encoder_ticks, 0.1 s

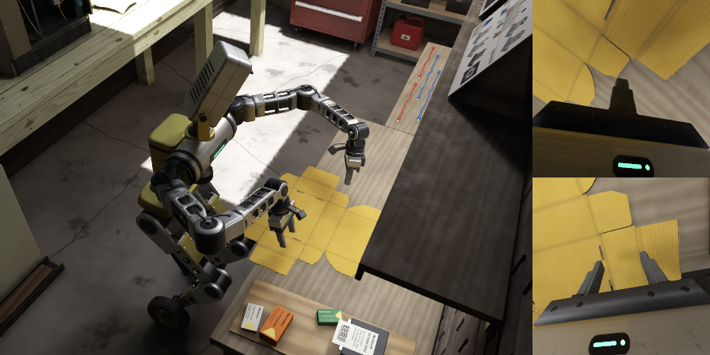R joints 105 37 -100 116 -96 81 -98, 430 -111 51, 27 -1 -96, -4 -100 1, 64. L joints 94 46 -89 79 -79 85 -127, 533 234 56, 5 -22 -97, -34 91 -23, 0. Torso joints 285. Base. Camera 738 -1130 1347, -26 67 -70, 91 41 5
3243,2464,906,3367,961,2973,930,64,3118,2567,1040,2944,1151,3017,606,0,285,0,0,2048

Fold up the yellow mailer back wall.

3243,2375,915,3399,954,2984,1052,84,3090,2559,1065,2858,1231,3024,666,1,285,0,0,2048
